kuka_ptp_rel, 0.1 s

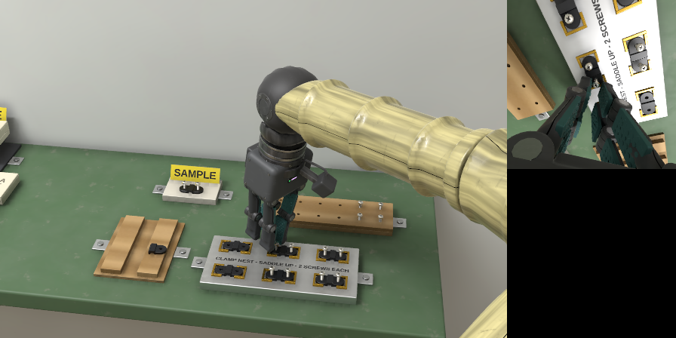R joints 104 27 72 88 -75 -71 -11, 835 -6 846, 6 15 -99, -93 37 0, 13. Torso joints 496. Camera -5 -358 1533, 77 34 -54, 41 -91 0

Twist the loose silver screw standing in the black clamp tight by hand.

PTP_REL {A1 -0.77, A2 0.03, A3 1.20, A4 -0.71, A5 1.04, A6 -1.87, A7 -11.20}
